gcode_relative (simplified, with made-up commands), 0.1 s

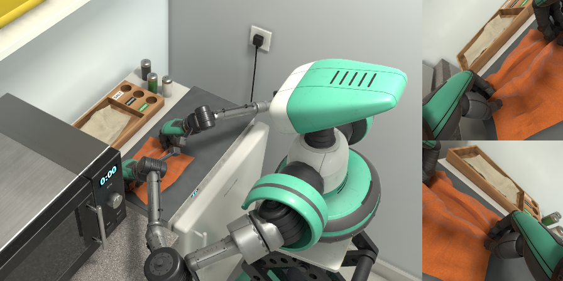R 521 -79 870, 5 0 -100, 100 -3 5, 3, tips 21 43 124, 21 58 126, 3 64 127, -13 55 121, -31 65 112. L 541 106 869, 4 -2 -100, -95 31 -4, 0, tips 23 -42 124, 21 -56 126, 4 -55 125, -12 -55 121, -27 -57 110. Base. Camera -111 995 2211, 29 -63 -72, -89 -46 5

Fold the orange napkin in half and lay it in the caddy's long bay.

T1 G91 G1 X0.4 Y-0.2 Z0.7 A0.0 B0.0 C0.0 S0.0
T1 M100 (middle) 0.4 -1.2 -0.3
T1 M100 (little) 0.7 -1.6 -0.4
T2 G91 G1 X0.0 Y-0.2 Z0.8
